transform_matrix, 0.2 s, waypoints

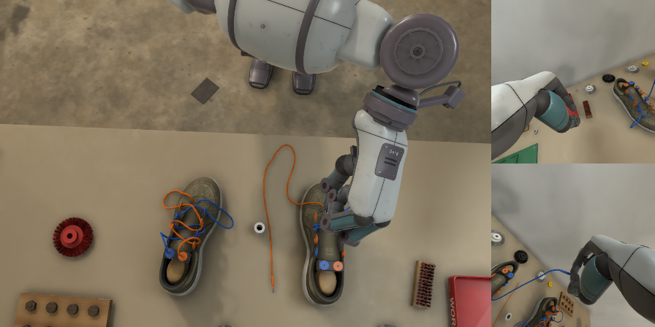R 863 92 394, 25 -44 -86, 97 13 22, 0, tips 24 49 133, 29 65 136, 9 56 79. L 779 421 273, 2 -26 -96, -100 -9 0, 3, tips 21 -41 153, 24 -75 155, 9 -54 93. Base. Camera 980 5 1023, -27 -6 -96, -16 99 -1
right matrix: -0.019 0.967 0.254 0.863 0.888 0.133 -0.440 0.092 -0.459 0.217 -0.861 0.394; gripper: 0.000; thumb: 0.024 0.049 0.133; index: 0.029 0.065 0.136; middle: 0.009 0.056 0.079
left matrix: 0.085 -0.996 0.024 0.779 -0.960 -0.088 -0.264 0.421 0.265 -0.001 -0.964 0.273; gripper: 0.003; thumb: 0.021 -0.041 0.153; index: 0.024 -0.075 0.155; middle: 0.009 -0.054 0.093
base: 0.000 0.000 0.000

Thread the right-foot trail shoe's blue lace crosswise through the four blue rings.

right matrix: -0.023 0.966 0.259 0.841 0.888 0.139 -0.438 0.143 -0.459 0.220 -0.861 0.379; thumb: 0.025 0.057 0.129; index: 0.029 0.057 0.132; middle: 0.009 0.056 0.078
left matrix: 0.078 -0.992 0.101 0.776 -0.954 -0.104 -0.282 0.446 0.290 -0.075 -0.954 0.279; index: 0.024 -0.076 0.155
